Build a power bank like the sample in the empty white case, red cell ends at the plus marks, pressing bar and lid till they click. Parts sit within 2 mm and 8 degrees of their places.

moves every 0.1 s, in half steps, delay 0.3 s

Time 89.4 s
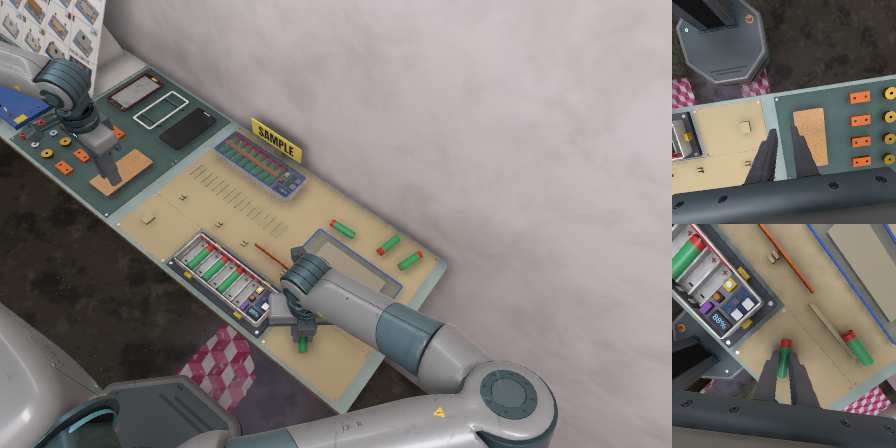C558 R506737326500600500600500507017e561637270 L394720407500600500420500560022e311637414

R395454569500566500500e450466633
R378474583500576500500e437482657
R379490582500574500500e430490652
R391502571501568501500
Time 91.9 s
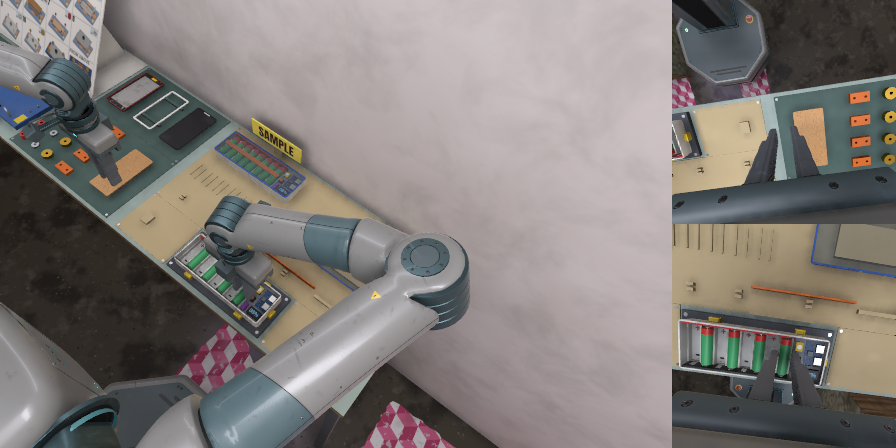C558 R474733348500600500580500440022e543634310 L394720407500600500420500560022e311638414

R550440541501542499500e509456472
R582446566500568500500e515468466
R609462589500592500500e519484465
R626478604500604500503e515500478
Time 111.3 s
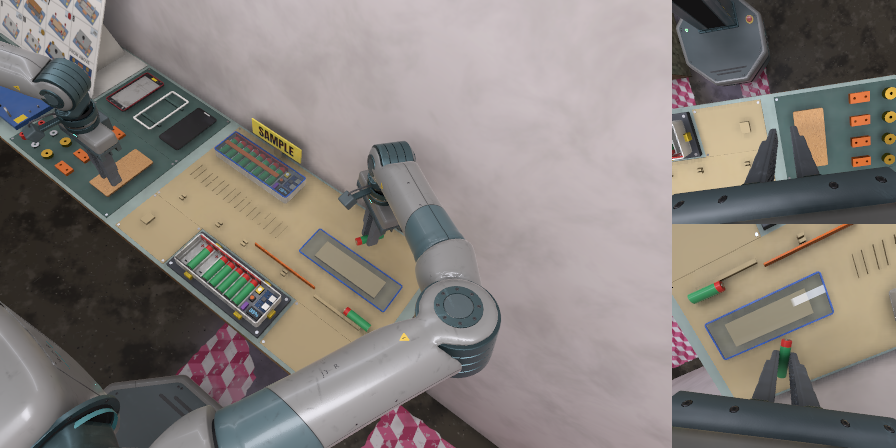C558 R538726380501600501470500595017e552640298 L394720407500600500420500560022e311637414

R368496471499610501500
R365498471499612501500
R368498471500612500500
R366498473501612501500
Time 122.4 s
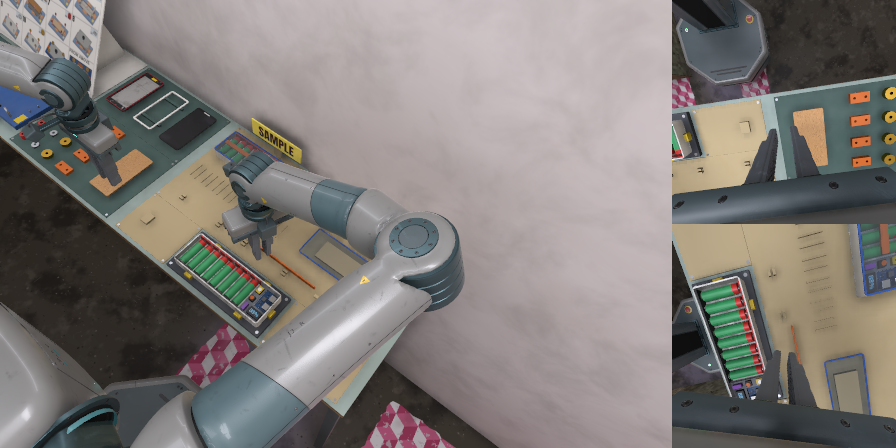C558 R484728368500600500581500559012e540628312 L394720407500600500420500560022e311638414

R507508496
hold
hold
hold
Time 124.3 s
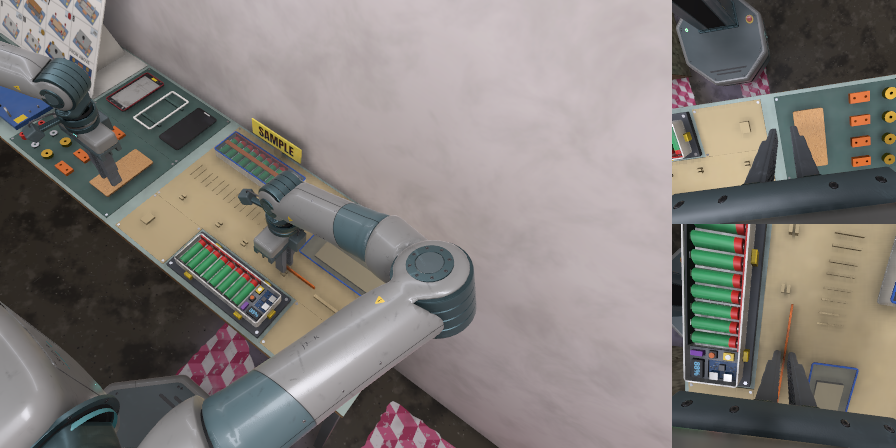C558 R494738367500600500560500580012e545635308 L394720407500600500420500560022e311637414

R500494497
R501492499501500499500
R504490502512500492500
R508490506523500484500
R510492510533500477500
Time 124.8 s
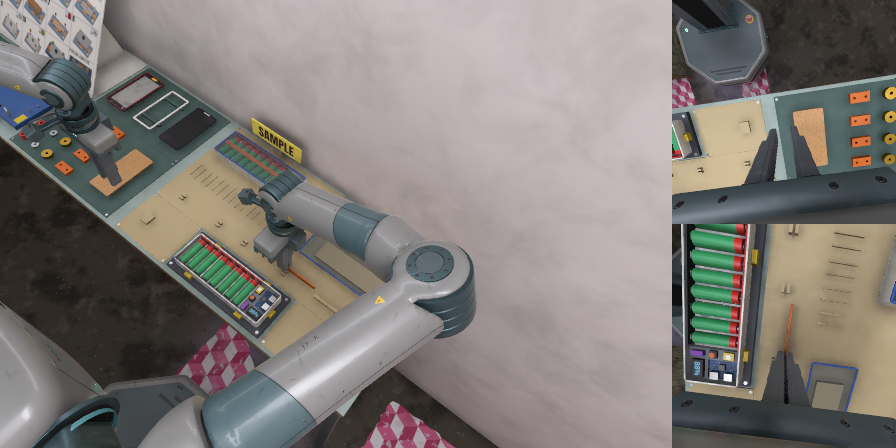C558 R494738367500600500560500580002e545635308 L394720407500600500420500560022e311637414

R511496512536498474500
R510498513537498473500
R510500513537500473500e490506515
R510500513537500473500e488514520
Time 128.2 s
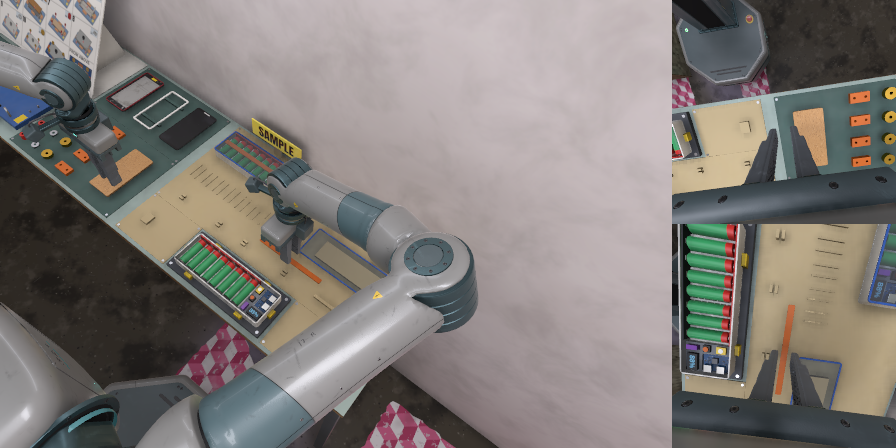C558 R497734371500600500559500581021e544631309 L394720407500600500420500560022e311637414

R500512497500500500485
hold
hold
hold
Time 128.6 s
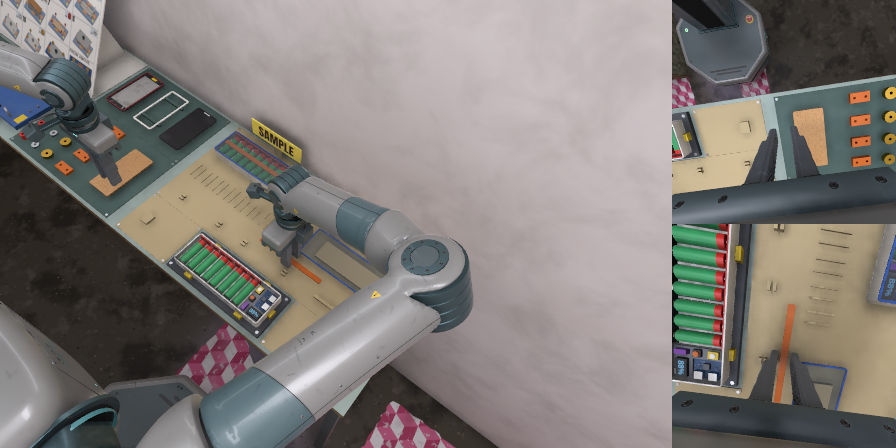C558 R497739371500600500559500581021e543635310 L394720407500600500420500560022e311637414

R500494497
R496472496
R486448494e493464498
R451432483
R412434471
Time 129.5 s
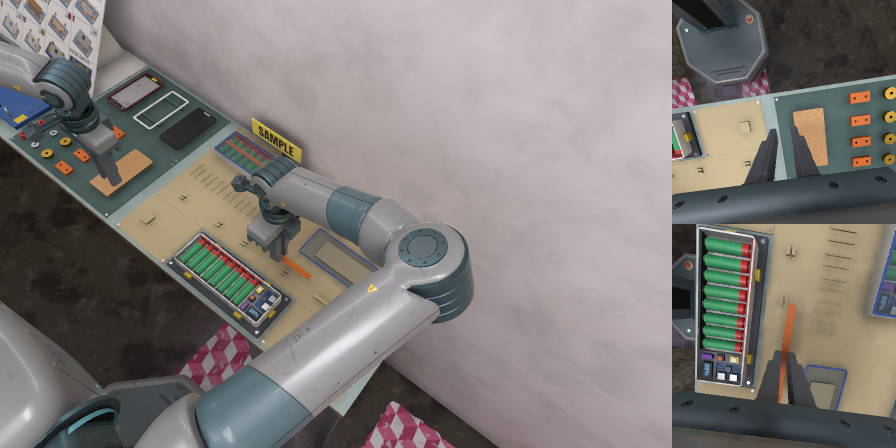C558 R485729368500600500559500580011e540627312 L394720407500600500420500560022e311638414

R398510465
R424516473
R452514482
R476508489
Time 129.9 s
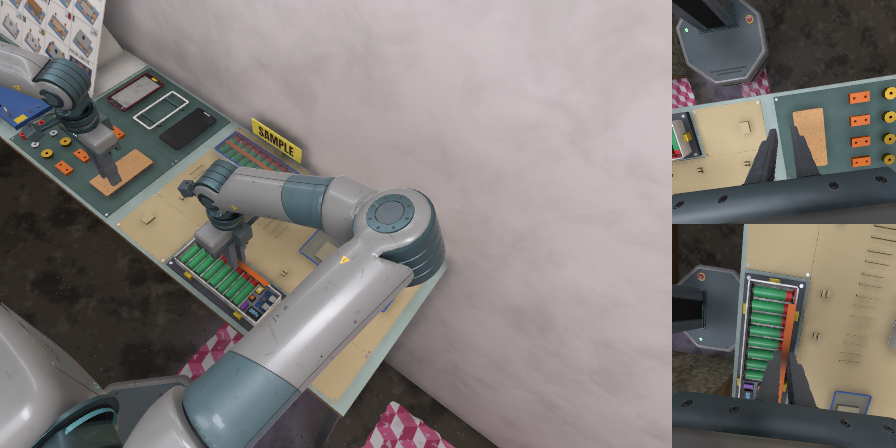C558 R466728362500600500559500581011e532625320 L394720407500600500420500560022e311637414

hold
hold
hold
R500504497
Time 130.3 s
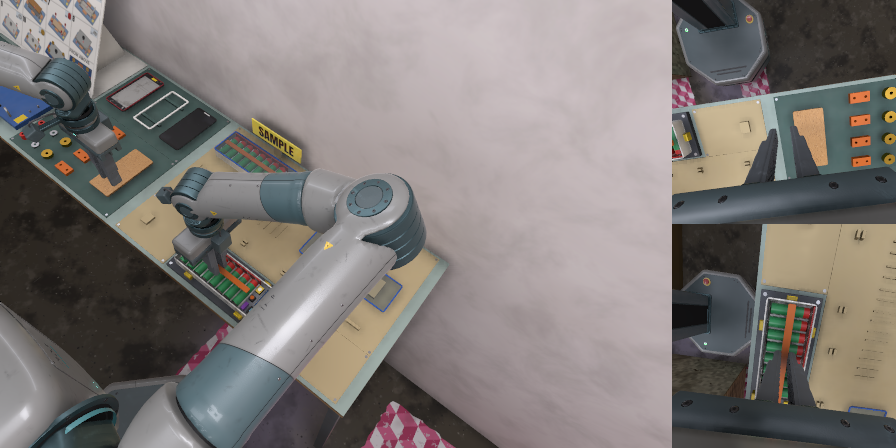C558 R458731359500600500559500580011e527625326 L394720407500600500420500560022e311637414

R501508499
R501510499
R501508499
hold
R500502497501500499510
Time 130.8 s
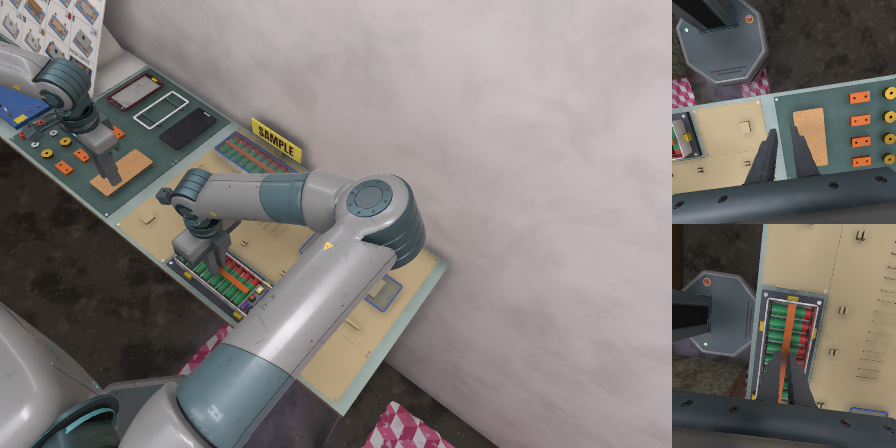C558 R458731359500600500559500581011e527626326 L394720407500600500420500560022e311637414

R500500497501500499509
hold
hold
hold
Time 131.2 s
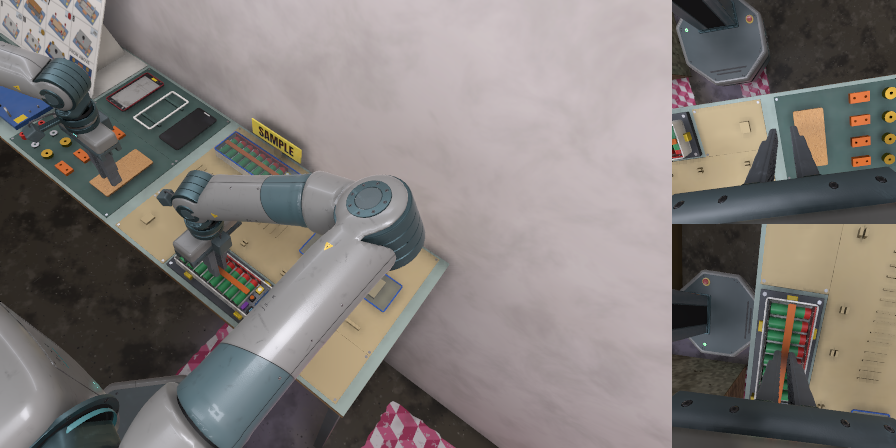C558 R458732360500600500559500581020e527627326 L394720407500600500420500560022e311637414

hold
R500492497
R500486497
R500486497
R500490497
hold
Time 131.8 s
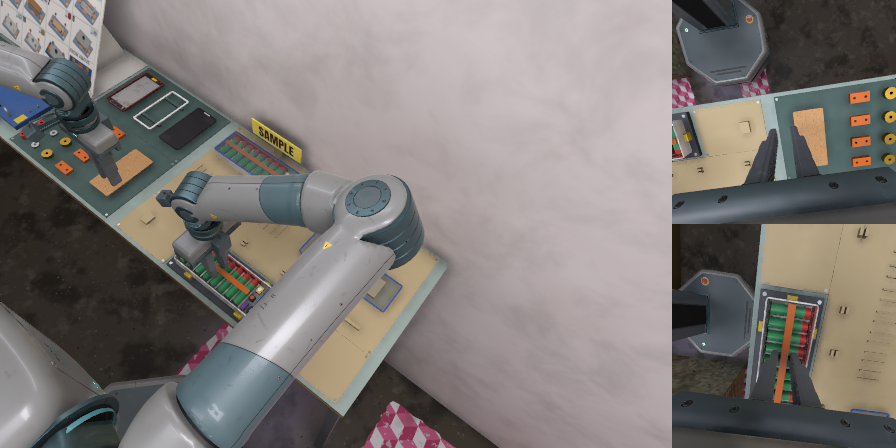C558 R458732360500600500559500581020e526627327 L394720407500600500420500560022e311637414

R500498497500502500480
R500502497
R500504497
R500506497
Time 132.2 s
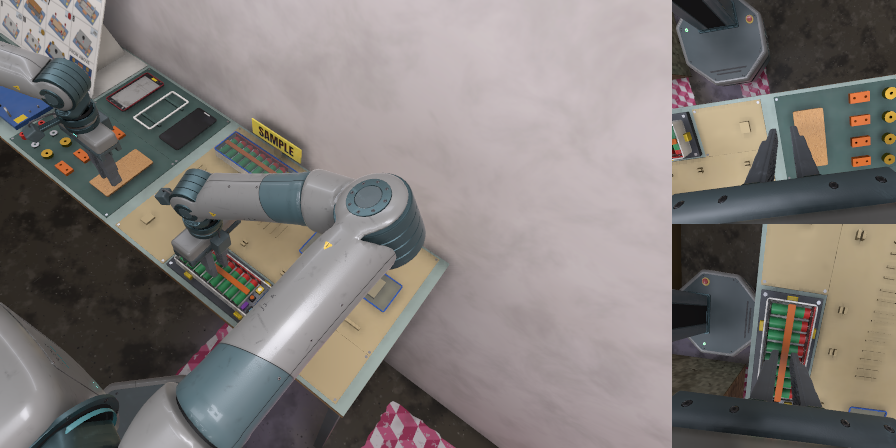C558 R458731359500600500559500581015e527626326 L394720407500600500420500560022e311637414

R499506499
hold
R500504497
hold
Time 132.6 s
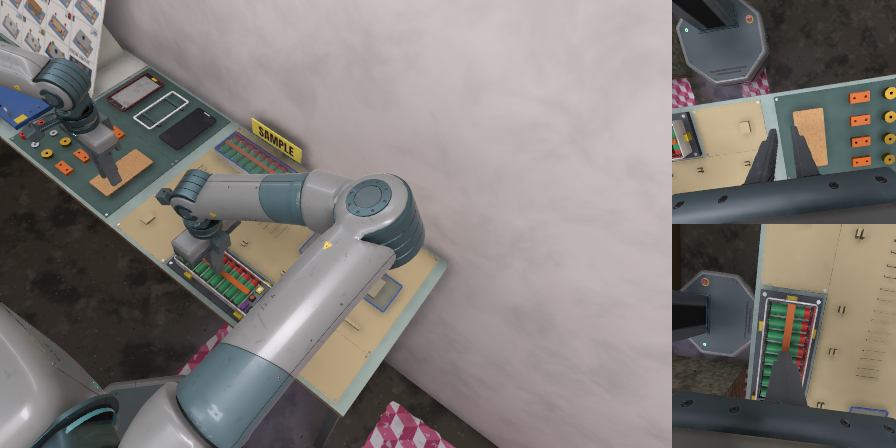C558 R458731359500600500560500580000e526626326 L394720407500600500420500560022e311637414

hold
R500508497
R500514497
R500520497
R500524497
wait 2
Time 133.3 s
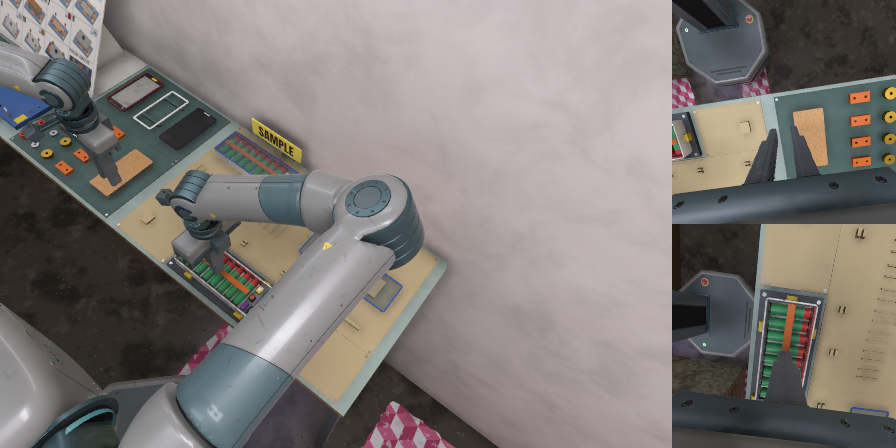C558 R458732360501600500560499580000e526626326 L394720407500600500420500560022e311637414

hold
R500498497
R507476499
R542460501
R583450506501500501525e554470435
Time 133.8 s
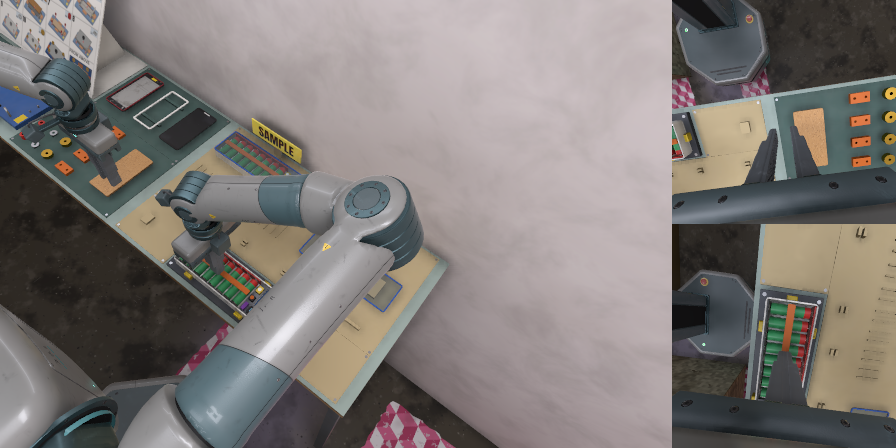C558 R458732359501600500560499580000e526627327 L394720406500600500420500560022e311637414

R624460509e571478416
R647476509500500500530
R660488511
R664494513500498500523
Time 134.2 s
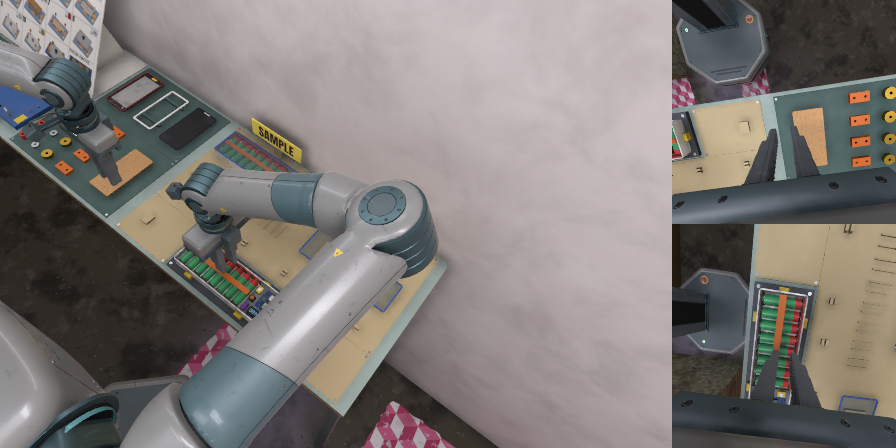C558 R468726361500600500560500580025e533623318 L394720407500600500420500560022e311637414

R665498514
R664498513500500500523
R662502511e544520430
R658508513e534522446
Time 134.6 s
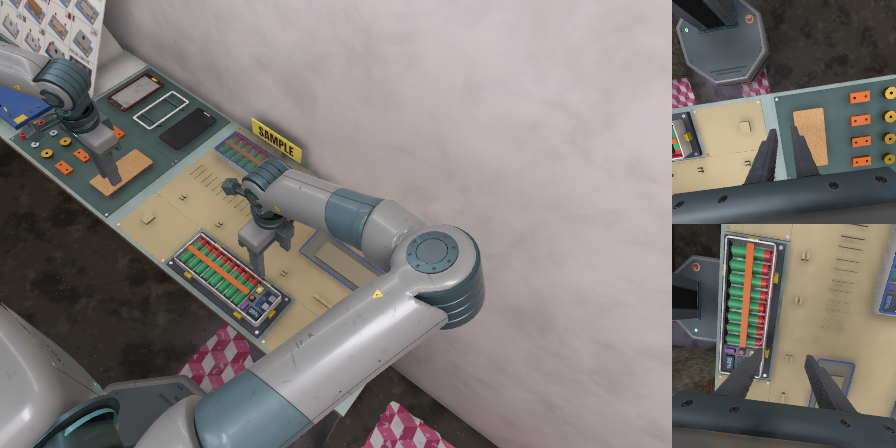C558 R491725363500600500559500580072e543624307 L394720407500600500420500560022e311637414

R640520511
R617530507
R585538505
R555542503
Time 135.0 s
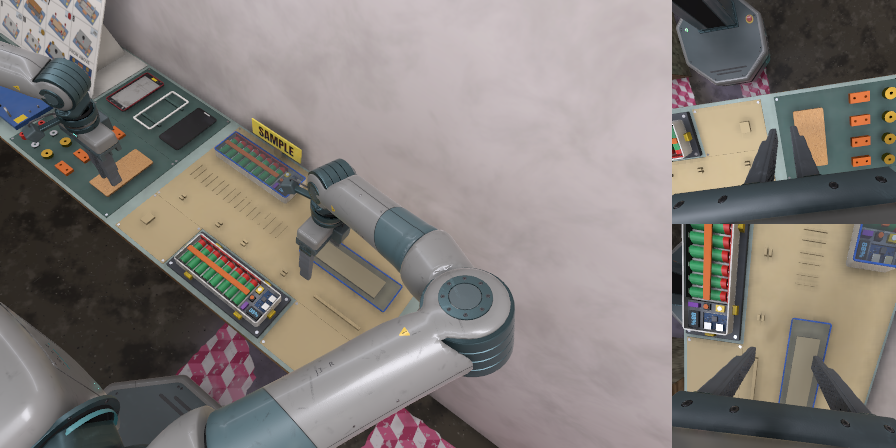C558 R516726365499600500560501580095e551627295 L394720407500600500420500560022e311637414

R530532499
hold
R504506499
hold
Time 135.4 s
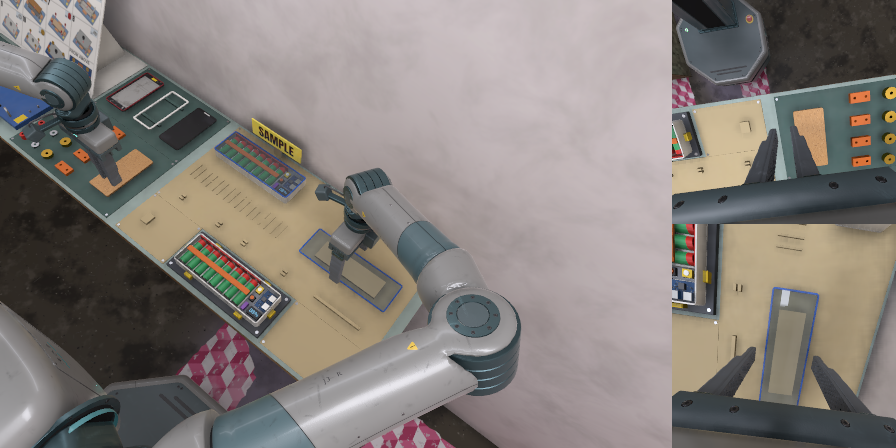C558 R530732366499600500560501580095e554633291 L394720407500600500420500560022e311637414

hold
hold
R500510497
R500520497
R500526497
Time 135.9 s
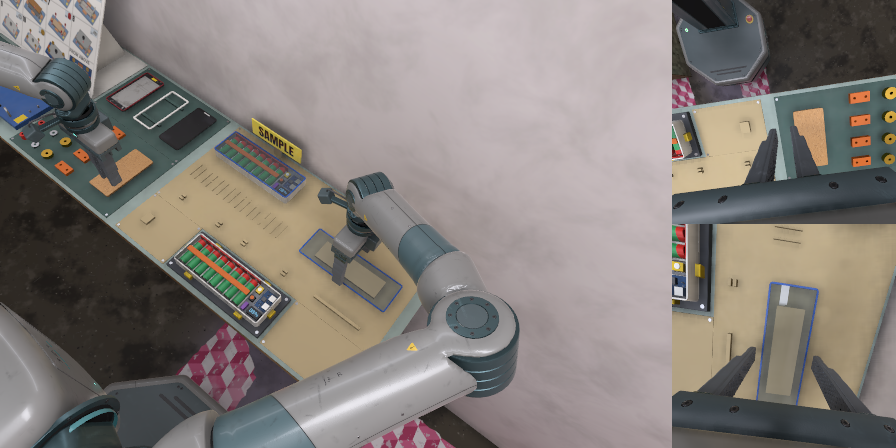C558 R531733367500600500560500580095e554634291 L394720407500600500420500560022e311637414

R500526500
hold
R500508497500500500478
hold
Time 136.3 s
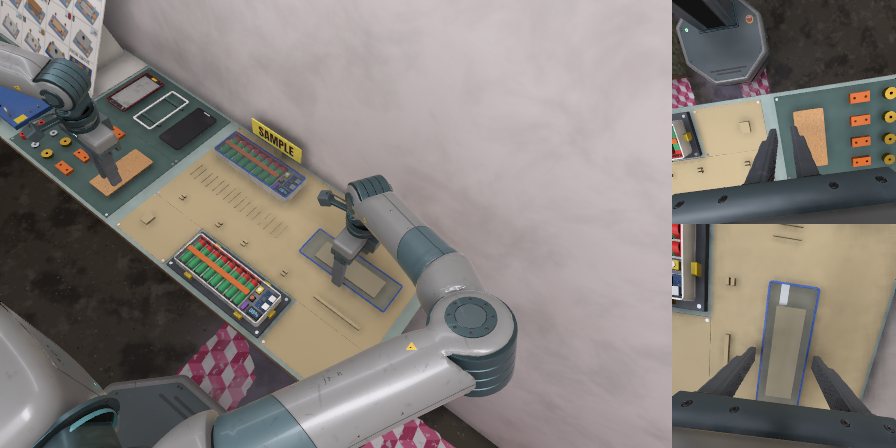C558 R531736367500600500560500580095e554636291 L394720407500600500420500560022e311637414

hold
R500500497
R500496497
R493474496
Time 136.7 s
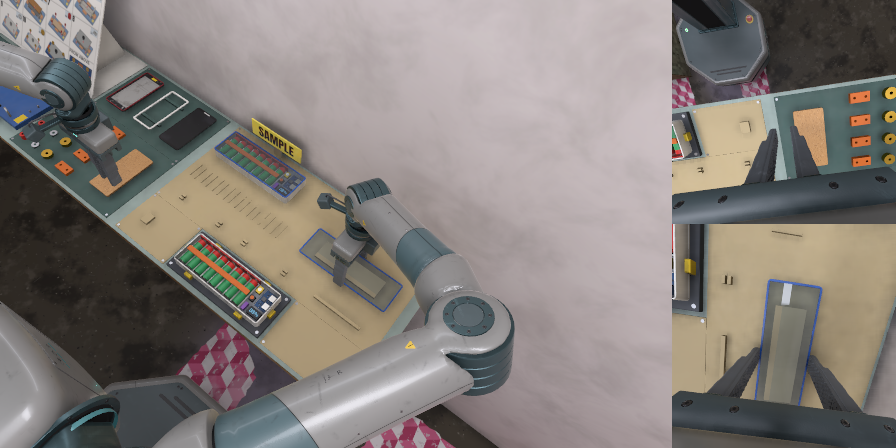C558 R531738367500600500560500580081e554637292 L394720407500600500420500560022e311637414

R480450494
R444436490e490454504
R403436482
R366452475
R344470472
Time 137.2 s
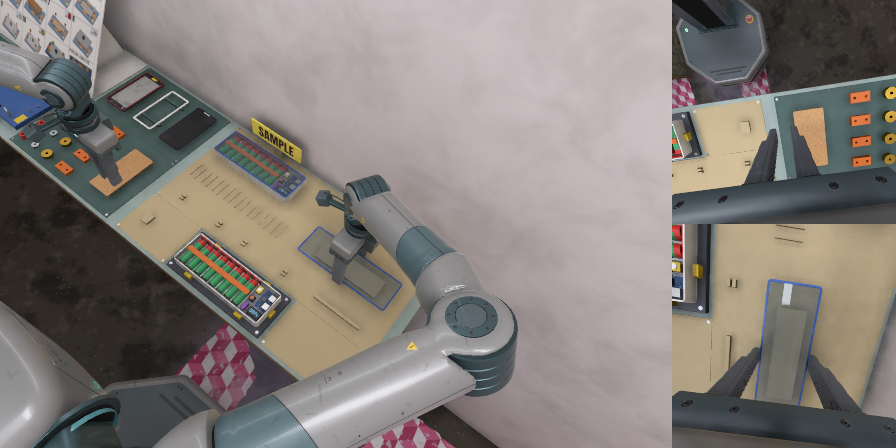C558 R529734366500600500560500580081e554635291 L394720407500600500420500560022e311637414

R334484470
R330494469e451480577
R330498469e443482585
R334502467e433484592
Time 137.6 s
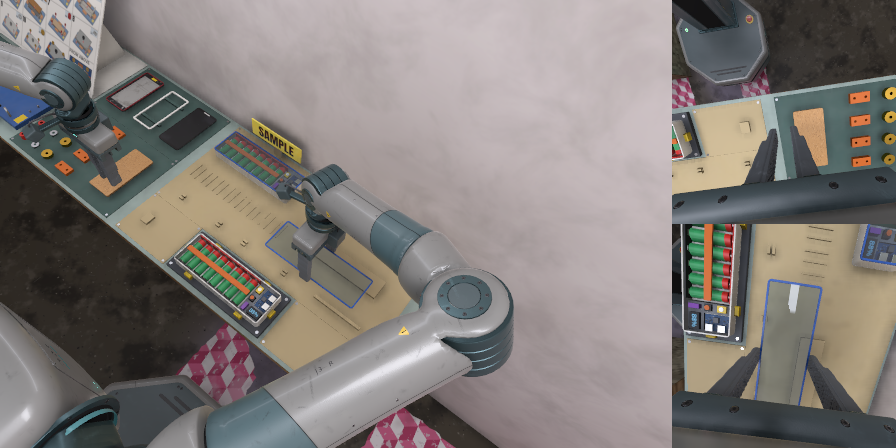C558 R505727363501600500560499580081e549627297 L394720407500600500420500560022e311637414

R347506469e434494587
R366510473
R397518479
R427524484
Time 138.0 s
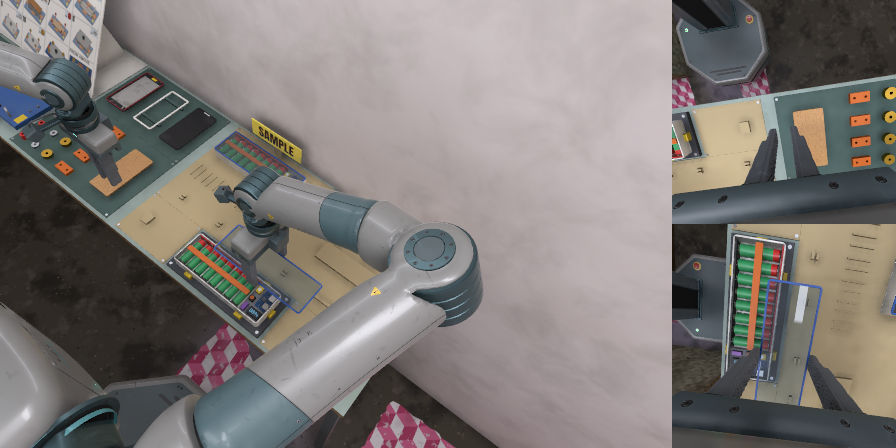C558 R482727359501600500560500580081e542624308 L394720407500600500420500560022e311637414

R456520489
hold
hold
hold
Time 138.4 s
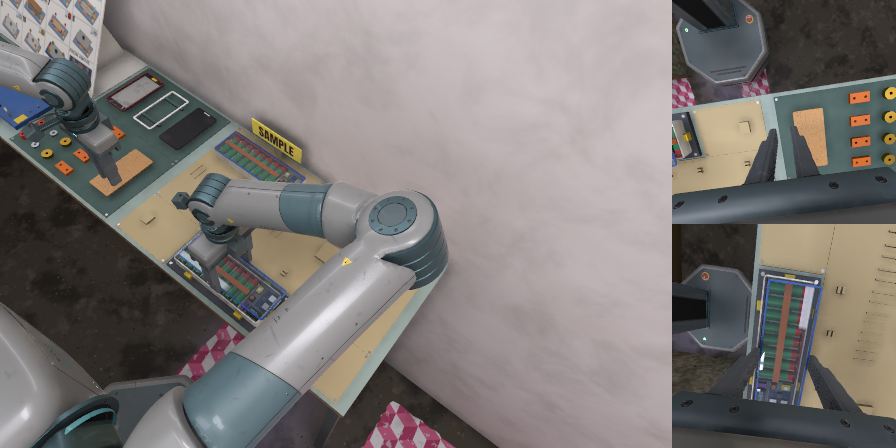C558 R465730356500600500560500580081e533625319 L394720407500600500420500560022e311637414

hold
R500502497
R500504497
R500504497
R500502497
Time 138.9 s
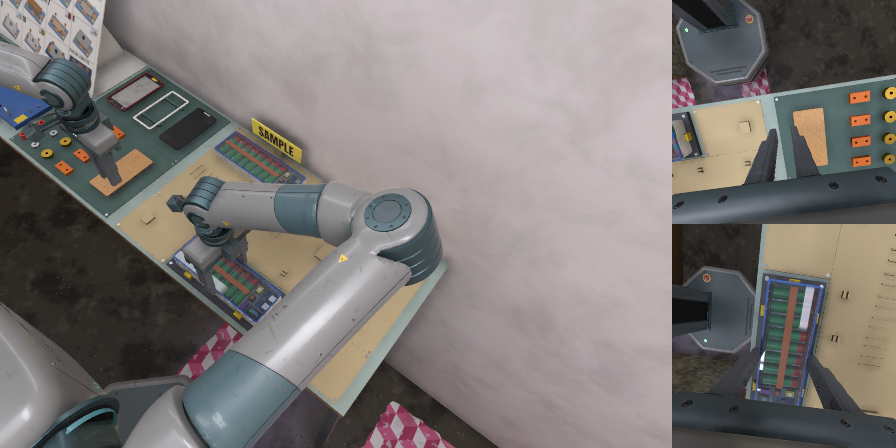C558 R464731356500600500560500580081e532626321 L394720407500600500420500560022e311637414

hold
R500500497501500499510
R500500497501500499509
hold
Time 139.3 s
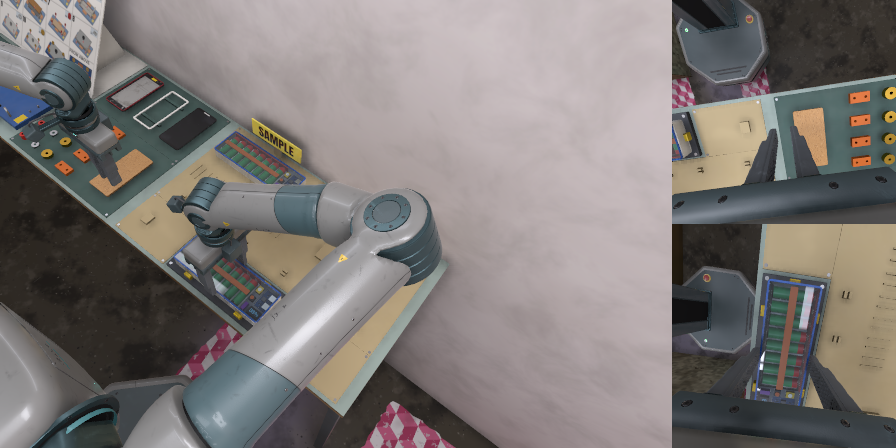C558 R464732356500600500560501580081e532627321 L394720407500600500420500560022e311637414

hold
hold
hold
R500492497
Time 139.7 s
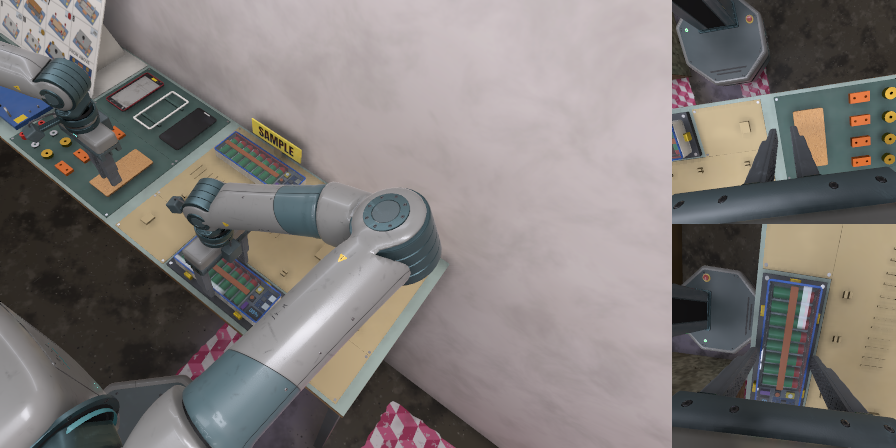C558 R464732356500600500560500580090e532627322 L394720407500600500420500560022e311637414

R500488497
R501486499
R501490499500500500475
hold
R500500497500500500471
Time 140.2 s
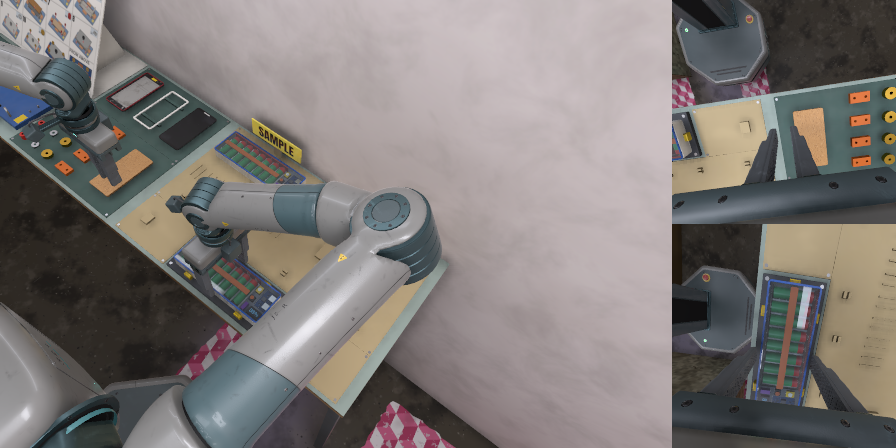C558 R464731356500600500560500580090e532626321 L394720407500600500420500560022e311637414

R500502497
R500506497
R500506497
R500508497
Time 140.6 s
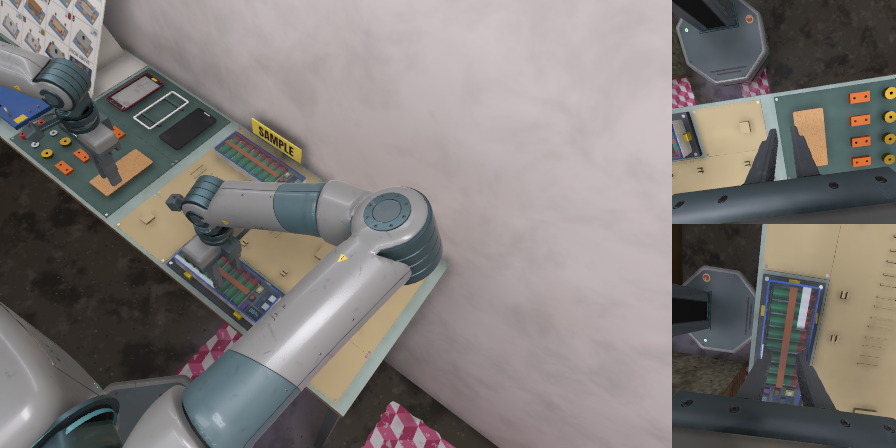C558 R464730356500600500560500580040e532625321 L394720407500600500420500560022e311637414

hold
hold
hold
R500508497
R500514497
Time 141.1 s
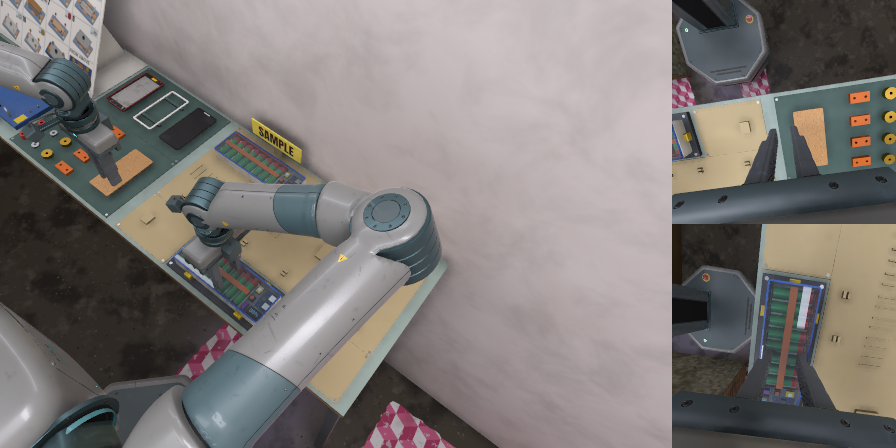C558 R464731356500600500560500580040e532626321 L394720407500600500420500560022e311637414

R500520497
R500524497
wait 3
R500498497
R502470496e500476492
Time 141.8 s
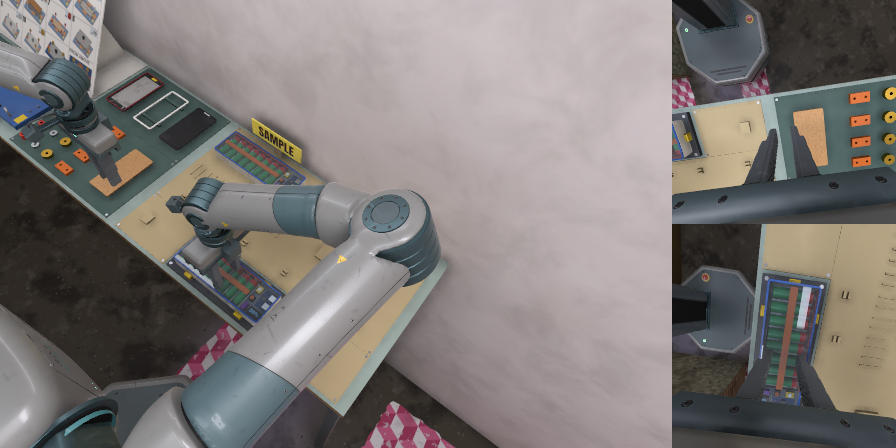C558 R464731356500600500560500580040e532627322 L394720406500600500420500560022e311637414

R502430496e501448480
R502388493500500500530e504424466
R502362487e505410453
R508358479500500500500e507410444
R521384464e520430434
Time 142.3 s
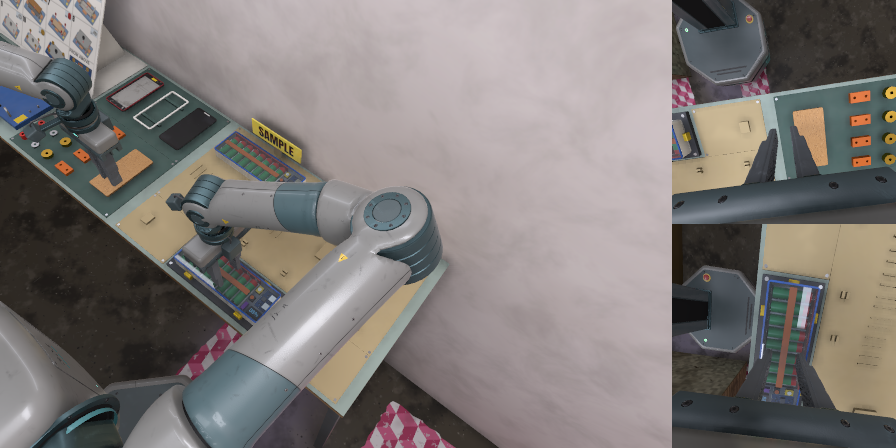C558 R464728356500600500560500580040e532624321 L394721407500600500420500560022e311637414

R531422448e531454431
R537460440
R533486444
R522498460
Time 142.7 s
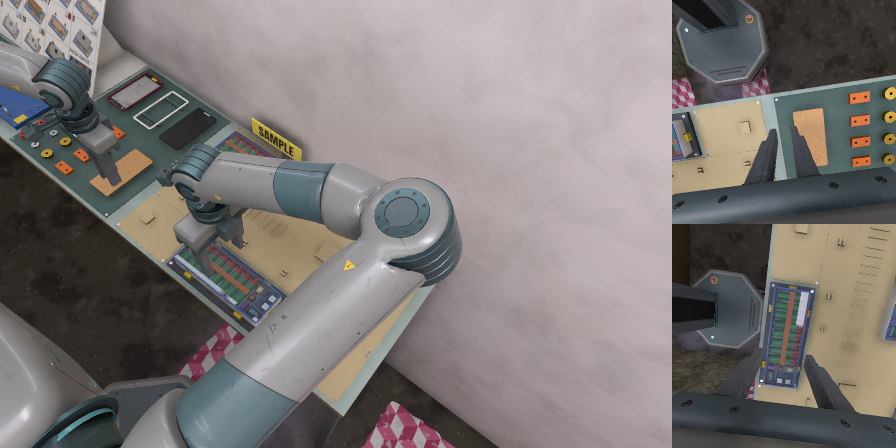C558 R465707353500600500560500580070e533610312 L394720407500600500420500560022e311637414

hold
hold
hold
hold
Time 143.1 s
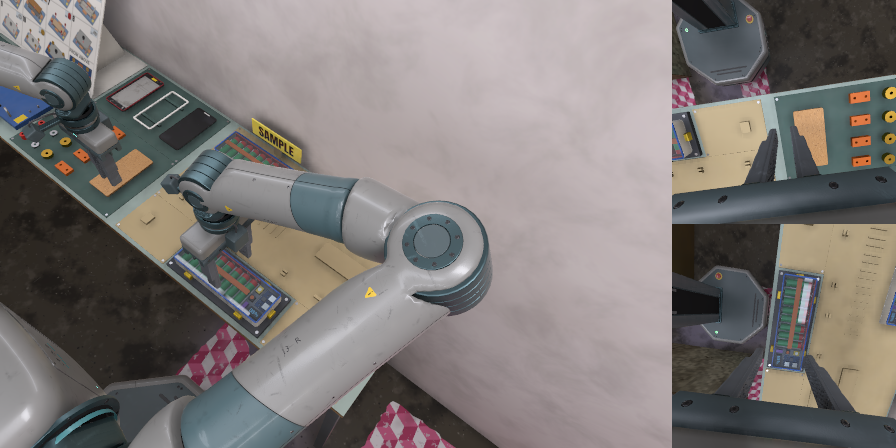C558 R470702345500600500560500580070e538607303 L394720407500600500420500560022e311637414

hold
hold
hold
hold
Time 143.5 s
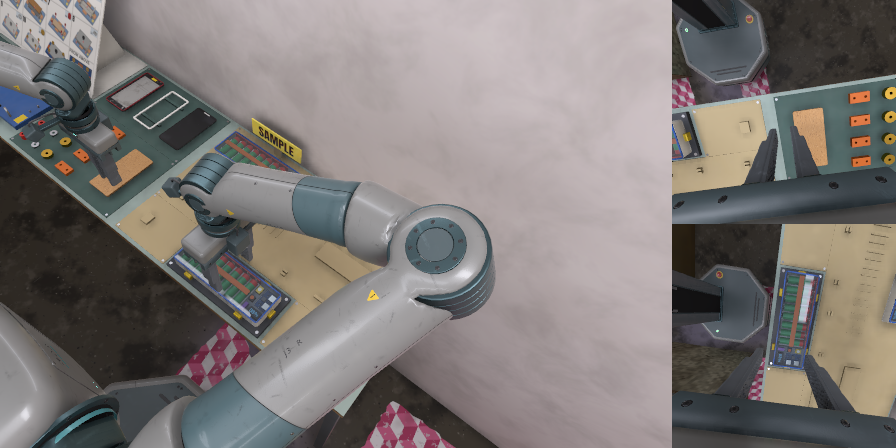C558 R470703344500600500560500580070e539607302 L394720407500600500420500560022e311637414

hold
hold
hold
hold
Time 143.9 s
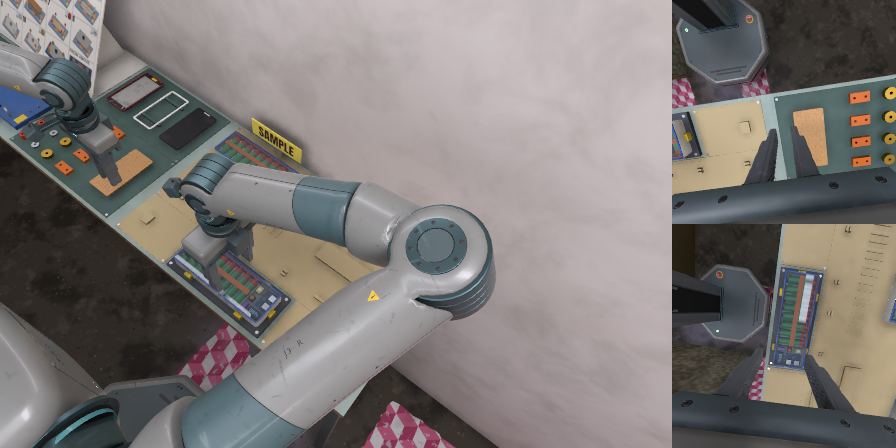C558 R471703344500600500560500580070e539607302 L394720407500600500420500560022e311637414

hold
hold
hold
hold
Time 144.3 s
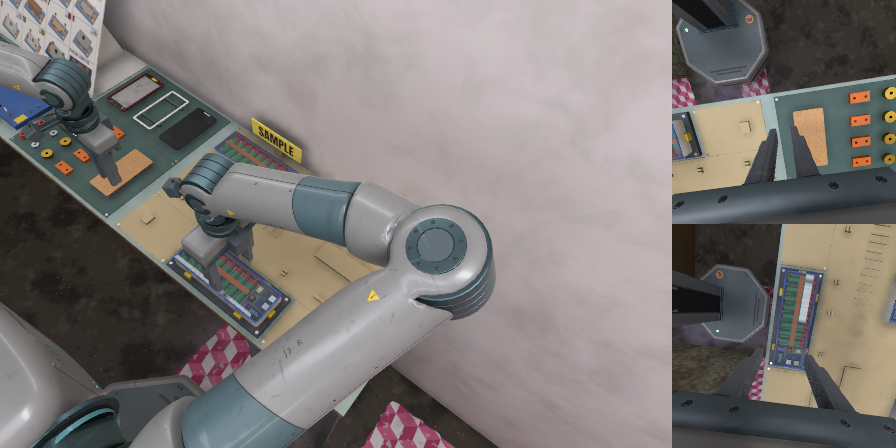C558 R471703344500600500560500580070e539607302 L394720407500600500420500560022e311637414

done
